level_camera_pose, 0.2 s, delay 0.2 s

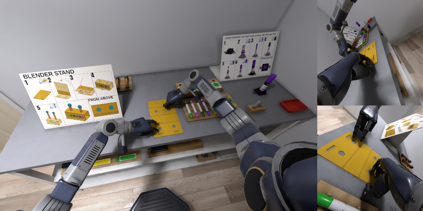R 87 637 494, 0 100 0, -98 0 -18, 24, tips 16 20 107, 16 74 107, 6 43 74, -10 40 66, -21 39 60. L -61 639 323, 19 97 16, -90 24 -37, 0, tips 27 -76 98, 21 -102 125, 5 -40 64, -13 -113 120, -21 -38 54. Base. Head -11 51. Camera 647, 0 78 63, 100 0 0
R522659373500600500402500482024t500500500i500500500m500500500r500500500l500500500 L485660331519597516410524463000t500500500i500500500m500500500r500500500l500500500 B500500500 E500500

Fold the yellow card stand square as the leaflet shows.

R522662373500600500402500482024 L484665330519597516410524463000i500501500 E499500
